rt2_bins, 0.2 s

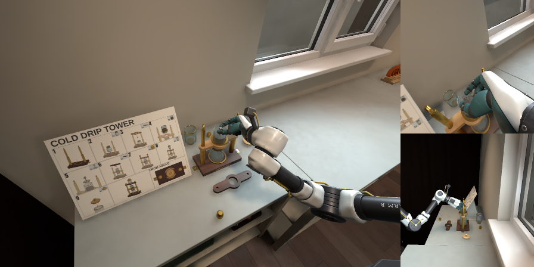R 588 -454 197, 82 -9 -56, -10 -99 0, 9, tips 16 29 124, 15 63 126, 7 43 67, -10 41 60, -22 41 54. Base. Camera 535 63 662, 19 -70 -69, -96 -27 1

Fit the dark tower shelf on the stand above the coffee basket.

0 128 128 128 128 128 128 229 128 128 128 128 129 128 128 128 131 128 127 130 128 128 129 128 128 128
